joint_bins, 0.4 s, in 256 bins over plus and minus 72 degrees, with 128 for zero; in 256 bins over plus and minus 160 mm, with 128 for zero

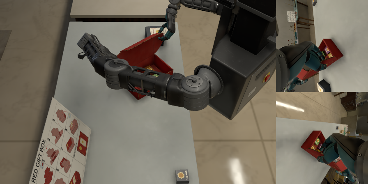R joints 55 42 -58 71 105 -87 -158, 580 -212 201, 41 53 -74, -91 33 -26, 20, tips 15 30 124, 21 65 125, 4 63 125, -12 64 122. L joints 79 21 -99 43 -47 85 2, 621 120 198, 25 -61 -75, 96 9 25, 16, tips 15 -31 125, 21 -62 126, 5 -63 126, -12 -66 121. Torso joints 450. Base. Camera -315 910 1416, 44 -46 -77, -72 -70 1

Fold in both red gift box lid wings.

128 128 128 128 128 128 128 17 128 132 128 128 124 128 128 123 128 128 123 128 128 128 128 128 128 128 128 0 128 122 128 128 135 128 128 134 128 128 132 128 128 128 128 128
